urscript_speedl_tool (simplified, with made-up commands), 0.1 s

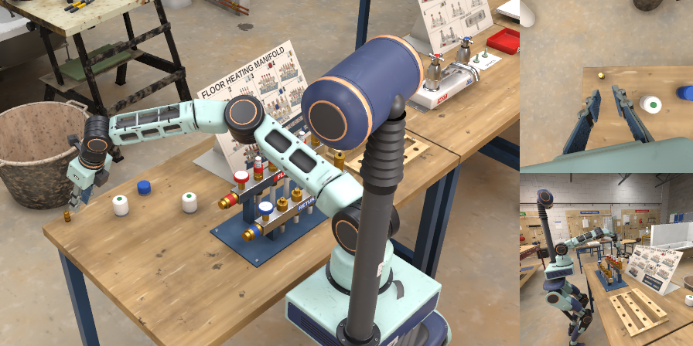R -475 1160 1347, -34 92 21, 52 0 85, 29. Base. Camera 1253, 0 62 78, 100 0 0

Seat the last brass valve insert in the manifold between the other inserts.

speedl(in_tool([0.109, -0.031, 0.120, 0.00, 0.04, -0.05]), a=5)
rq_move(202)
set_base([0.000, 0.000, 0.00])
